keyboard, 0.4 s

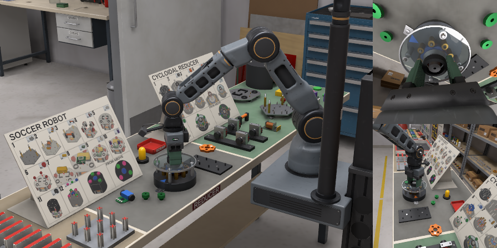R -53 808 1720, 1 100 0, -15 0 99, 48. Base. Camera 899, -1 37 93, 100 2 0

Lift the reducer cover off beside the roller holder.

> d18 r27 w18 e1 x6
